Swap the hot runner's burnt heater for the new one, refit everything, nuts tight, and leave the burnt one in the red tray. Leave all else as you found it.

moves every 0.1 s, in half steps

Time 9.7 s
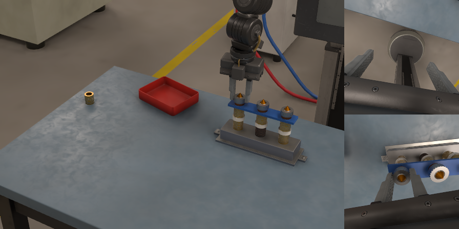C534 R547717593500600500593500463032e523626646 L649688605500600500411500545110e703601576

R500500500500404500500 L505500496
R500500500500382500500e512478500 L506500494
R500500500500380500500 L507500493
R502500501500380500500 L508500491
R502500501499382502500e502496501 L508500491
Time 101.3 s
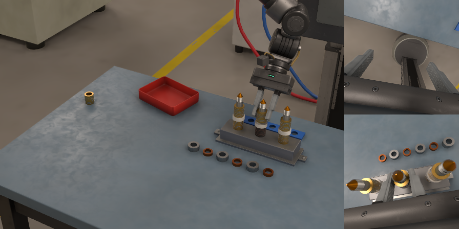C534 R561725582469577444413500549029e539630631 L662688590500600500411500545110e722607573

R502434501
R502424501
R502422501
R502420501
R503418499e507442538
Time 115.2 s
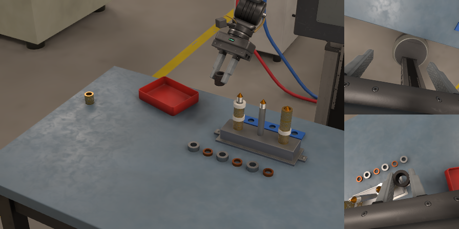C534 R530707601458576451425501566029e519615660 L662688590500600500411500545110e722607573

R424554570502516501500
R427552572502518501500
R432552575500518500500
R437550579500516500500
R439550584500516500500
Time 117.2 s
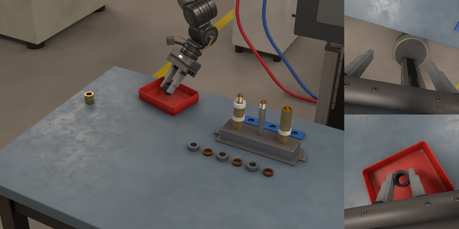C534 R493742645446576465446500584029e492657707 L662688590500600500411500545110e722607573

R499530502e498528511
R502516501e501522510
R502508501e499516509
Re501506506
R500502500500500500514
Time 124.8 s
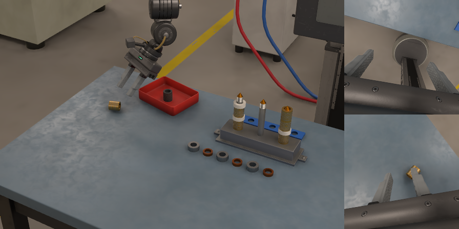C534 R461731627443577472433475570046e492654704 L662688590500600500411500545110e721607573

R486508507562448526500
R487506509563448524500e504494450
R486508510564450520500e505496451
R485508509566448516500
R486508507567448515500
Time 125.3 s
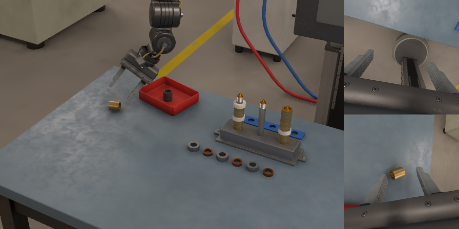C534 R457733629438578490422438506060e494652692 L662688590500600500411500545110e722607573

R488508507566448512500
R488508507566450509500
R487508509568450506500
R487510509567450503500
R490510508567450500500
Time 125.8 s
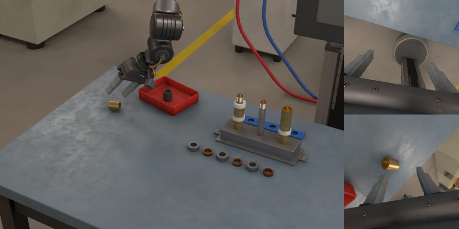C534 R454736631434575507439452436060e497650678 L662688590500600500411500545110e722607573

R490510508568450498500
R491510506570452495500e524496441
R491514506565456492500
R495526504547468494500
R495540504527482496500
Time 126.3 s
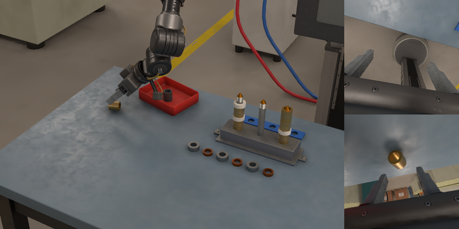C534 R452741633432571520469498405060e502651665 L662688590500600500411500545110e721607573

R498546503
R499542502
R500530500e497528501
R501516498500500500460e496524507
R500506500
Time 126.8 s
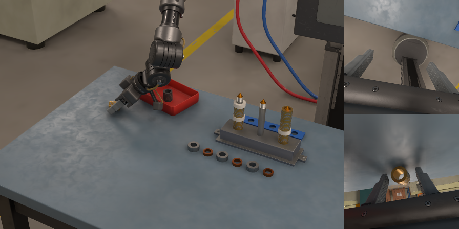C534 R452749633433571521470500405048e502659662 L662688590500600500411500545110e721607573

hold
hold
hold
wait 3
R500488500
R500478500496502502500
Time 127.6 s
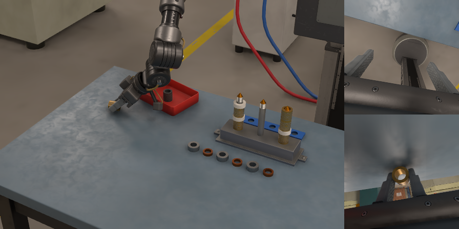C534 R452749633433571521470500405029e502659663 L662688590500600500411500545110e722607573

R500474500478514505500
R500478500459528509500
R502482501447536509500
R500484500441540507500
R500486500439542506500
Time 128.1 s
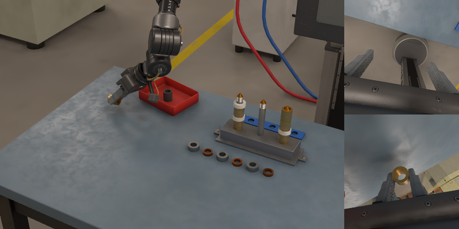C534 R452743633432573512449465421029e498656673 L662688590500600500411500545110e722607573

R500488500439544506500
R501488498440544504500
R501486498440542501500
R500486500439542499500
R500486500438542496500
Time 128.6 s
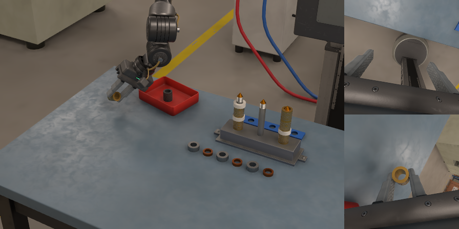C534 R452740632432574497429434475029e494657686 L662688590500600500411500545110e722607573

R500488500438544493500
R500486500438544493500
R501486498439544491500
R501486498441542488500e494504546
R500486500442542486500
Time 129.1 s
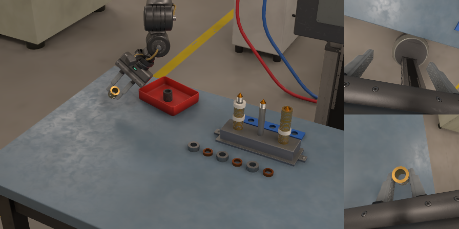C534 R452737632434573483427444541029e492659700 L662688590500600500411500545110e722607573

R500486500442542484500
R500488500443542482500
R500486500444540480500
R501484498448536481500
R501484498458530485500
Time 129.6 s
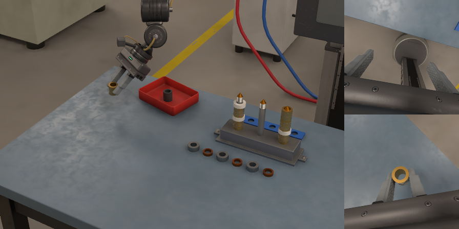C534 R452733632437572469446488583029e492662713 L662688590500600500411500545110e722607573

R503490499475516491500
R502496501
hold
hold
R501488498
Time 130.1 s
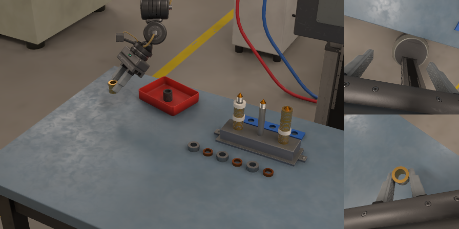C534 R452732632438571466452500588029e492663716 L662688590500600500411500545110e722607573

R508474495
R528462487
R550456478500496500500
R571458467500490500500e498474470
R588460459500486500500
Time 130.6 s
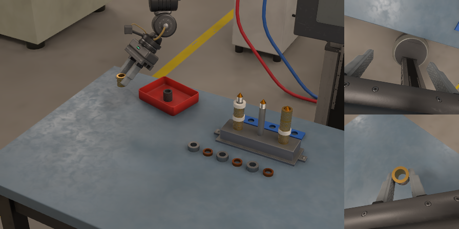C534 R459724629439570464450500587029e492659712 L662688590500600500411500545110e721607573

R596468455503484499500
R599474454503484499500
R601478454500484500500e508452424
R604480453500484500500e516428420
R604478453500484500500e525418414
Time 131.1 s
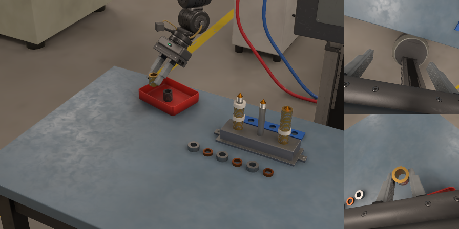C534 R487716616445570455437500578029e494648695 L662688590500600500411500545110e721607573

R603478455501484498500e534430407
R602480456501484498500e542432406
R600480455500484500500e549434406
R601478454500484500500e565426404
R600480455500484500500e568438410
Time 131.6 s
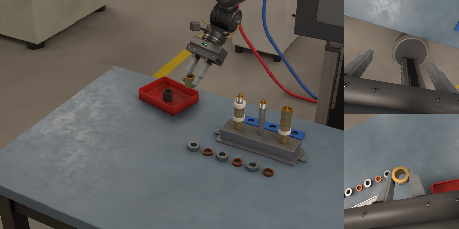C534 R514710604452570448426500568029e506629670 L662688590500600500411500545110e721607573

R603478455500484500500e568450417
R602478456501484498500e569460426
R602480456501484498500e582448432
R600480455500482500500e588452438
R600482455500484500500e582466443
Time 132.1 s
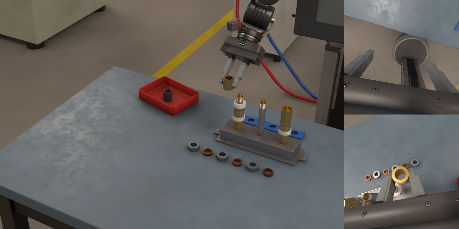C534 R538706593459571442418500557029e527616650 L662688590500600500411500545110e721607573

R596486458500486500500e571480448
R582494465500488500500e565490454
R566504471
R542512482
R523516491500498500500
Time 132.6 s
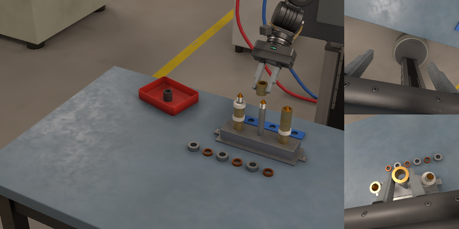C534 R561705583465571439413500549029e543613638 L662688590500600500411500545110e721607573

R509512497
hold
hold
hold
R500510500
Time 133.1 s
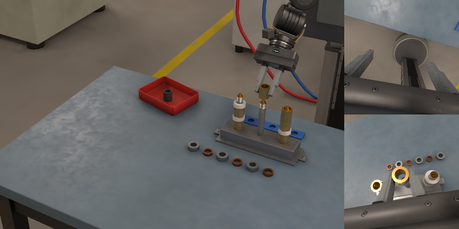C534 R562706583466571439413500549029e544615636 L662688590500600500411500545110e721607573

R500522500
R497538501
R497552501
R500560500498500499500
R500564500
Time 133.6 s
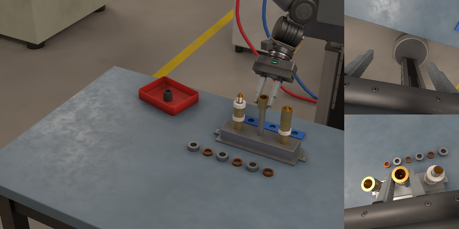C534 R562715583466571438413500549029e544623631 L662688590500600500411500545110e721607573

R498564499
R498564499e507550474
R498564499
R498560499
R498552499
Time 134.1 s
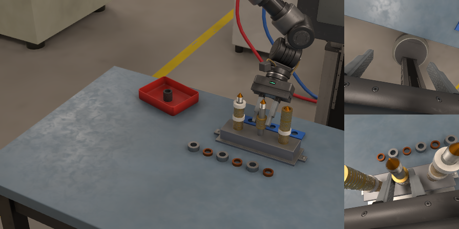C534 R562733583466570438413500549028e546637624 L662688590500600500411500545110e722607573

R498542499
R499528497
R499514497
R498508499
hold
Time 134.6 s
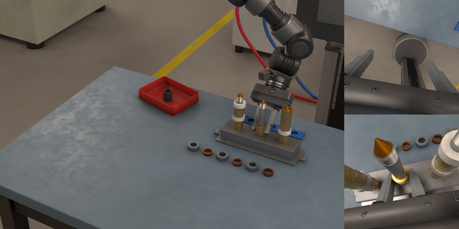C534 R562738583465570437413500549028e546643622 L662688590500600500411500545110e721607573

hold
R498502499500500500500
hold
hold
hold
R500500500500500500500
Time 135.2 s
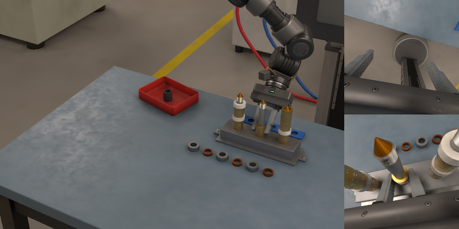C534 R562738583465569437413500549028e547643622 L662688590500600500411500545110e721607573

hold
hold
hold
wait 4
R500500500500500500516
hold
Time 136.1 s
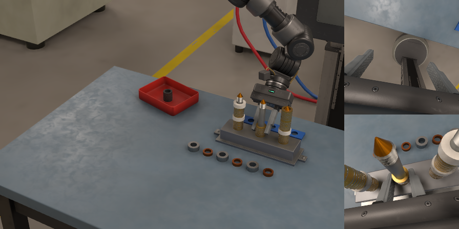C534 R562738583465569437413500549034e547643622 L662688590500600500411500545110e722607573

hold
hold
R500498500500500500508
R500492500504500498500
R500482500
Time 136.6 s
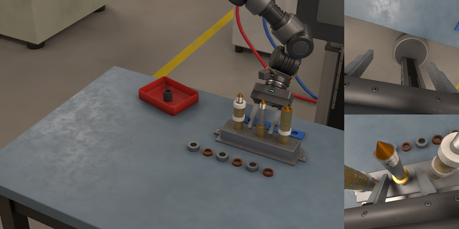C534 R562737583466570438413500549052e547642622 L662688590500600500411500545110e722607573

R500460500
R500436500
R499414502503500499500
R495400504504500498500
R488396507505500496500e473410564
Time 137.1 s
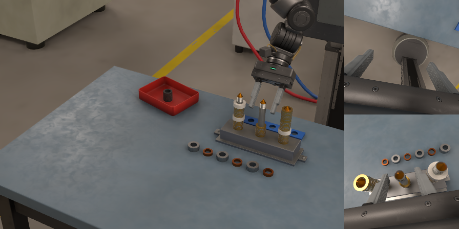C534 R561717583466572439413500549052e543626630 L662688590500600500411500545110e721607573

R482402510505500496500
R475420513504500498500
R467440514504500498500
R460466517
R458490521503500499500
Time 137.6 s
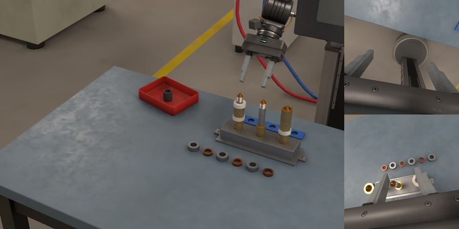C534 R553701587468575442412500548052e533612647 L662688590500600500411500545110e721607573

R461516520503500499500
R466536516503500499500
R476558511503500499500
R484572506503500499500e483550479
R492566502e491544477
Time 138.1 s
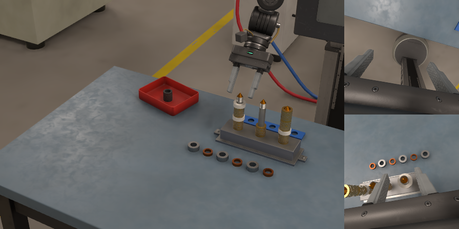C534 R546712590469576443412500548052e524621648 L662688590500600500411500545110e722607573

R497552501
R501532503
R501518503
hold
hold
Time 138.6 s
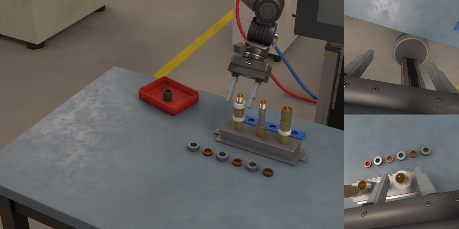C534 R546720590469576444412500548052e523627645 L662688590500600500411500545110e722607573

R500500500501500498476
hold
hold
hold
hold
hold
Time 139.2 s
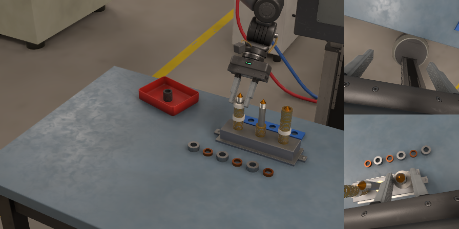C534 R546720590469577444412500548034e523628645 L662688590500600500411500545110e722607573

R500486500500500500493
R500472500500500500504
R502454501
R502438501
R502436501
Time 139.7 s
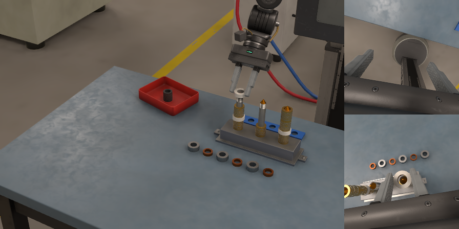C534 R546709590469577444412500548034e523621649 L662688590500600500411500545110e722607573

R504444498
R516454489e527462506
R532464480
R548470474
R553478470
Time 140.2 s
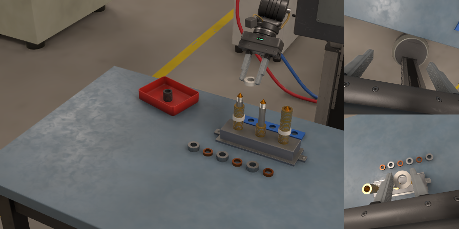C534 R554699586469577444412500548034e530612650 L662688590500600500411500545110e721607573

R548494474
R536514481
R523538486
R513558492
R508564495e513540461
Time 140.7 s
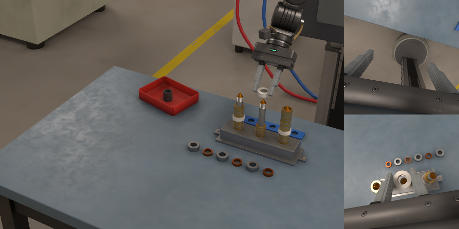C534 R561706582469577444413500549034e538615640 L662688590500600500411500545110e721607573

R504562498e510538466
R500558500
R501556503
R499558502
R500558500
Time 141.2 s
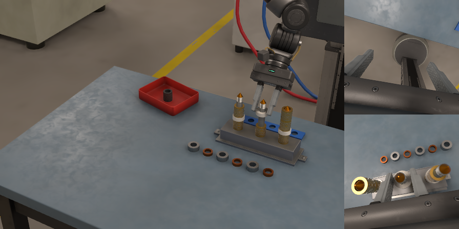C534 R561723582469577444412500548034e540627632 L662688590500600500411500545110e721607573

R500550500
R502542501
R502528501
R500516500
R500504500
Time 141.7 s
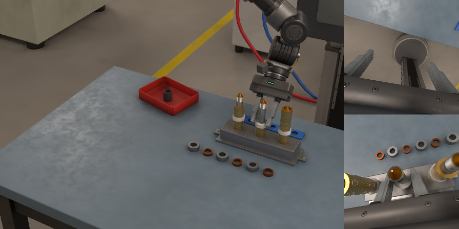C534 R561731582469577444412500548034e540635628 L662688590500600500411500545110e721607573

R500502500500500500516
hold
hold
hold
R499500502
hold
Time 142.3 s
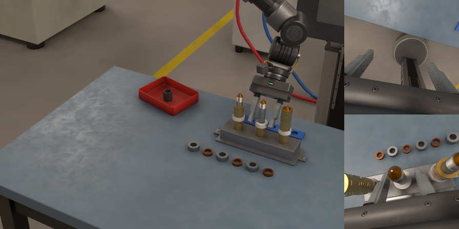C534 R561731582469577444412500548050e540635628 L662688590500600500411500545110e721607573

hold
hold
R506494509
R513488520
R524478532e535466494
R533468541500500500496e550456492
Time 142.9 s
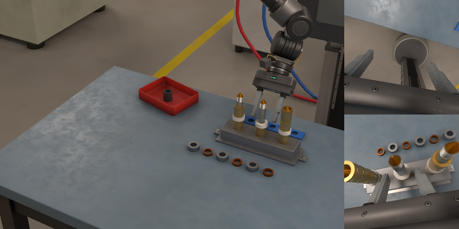C534 R565728587469577444412500548050e543632627 L662688590500600500411500545110e721607573

R544460535e568446491
R551458521e581434496
R553456499e577438502
R551458483
R541466469
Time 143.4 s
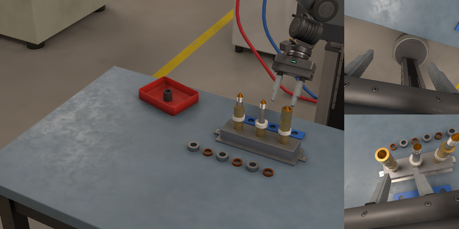C534 R577718589469577444412500548046e561617627 L662688590500600500411500545110e721607573

R523480460
R505496451
R494508446
R485514452
R483514463
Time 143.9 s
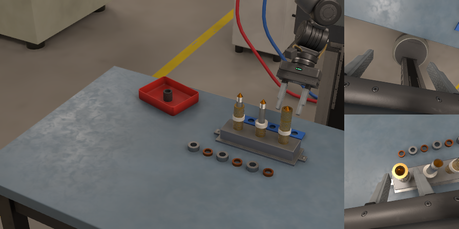C534 R578718576469577444413500548046e559620626 L662688590500600500411500545110e721607573

R488510478e480524494
R493504488
hold
hold
hold
R500500500500500500476
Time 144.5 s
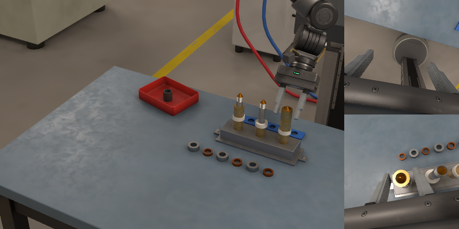C534 R577719573469577444412500548046e556623625 L662688590500600500411500545110e721607573

hold
hold
hold
hold
hold
R500500500500500500492
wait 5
R500488500
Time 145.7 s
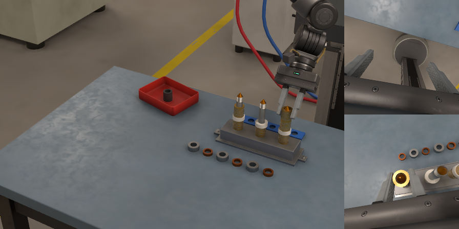C534 R577719573469577444412500548029e556623625 L662688590500600500411500545110e721607573

R500472500
R500450500
R499438502
R501434503
R498442503
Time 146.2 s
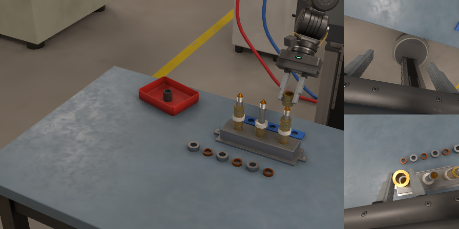C534 R576707573469577444412500548029e555615630 L662688590500600500411500545110e721607573

R488464507
R472486513
R454500523e462494525
R442506531
R442514534
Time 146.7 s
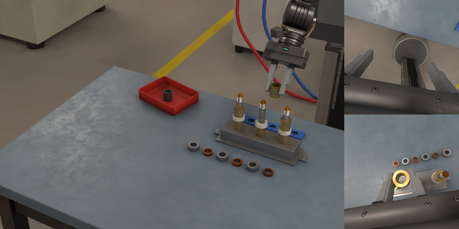C534 R566703579469577444412500548029e547611637 L662688590500600500411500545110e722607573

R454522527
R473532516
R490542505
R499550502
R500554500
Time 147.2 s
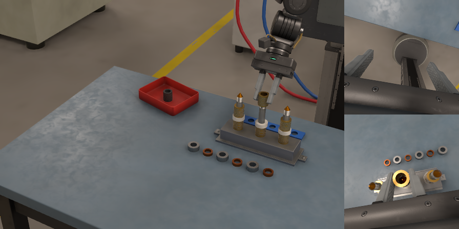C534 R561712582469577444413500548029e540618637 L662688590500600500411500545110e722607573

R500556500e510540470
R500558500
R500552500
R500546500
R500530500
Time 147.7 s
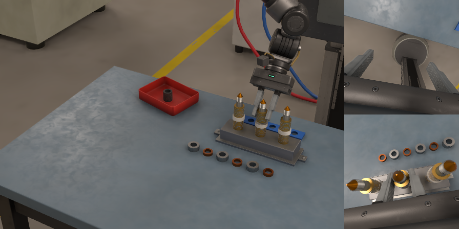C534 R561726582469577444412500548029e541629630 L662688590500600500411500545110e721607573

R500516500
R500506500
hold
hold
R498500499500500500500
hold
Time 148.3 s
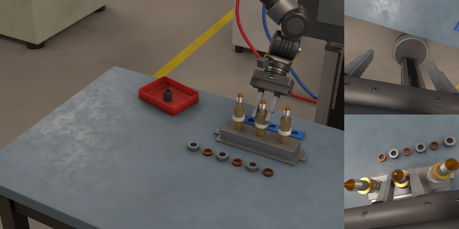C534 R561727582469577444412500548029e541630630 L662688590500600500411500545110e721607573

hold
hold
R500500500
hold
hold
hold
R500500500500500500516
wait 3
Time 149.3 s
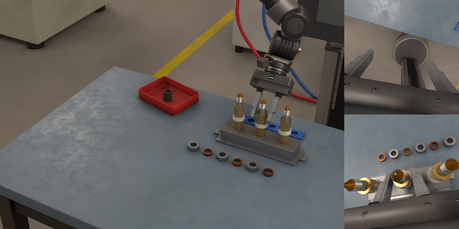C534 R561727582469577444412500548044e541630629 L662688590500600500411500545110e721607573

R500500500500500500515
R503498507
R510496518
R517496530505494503500
R523498541515484507500
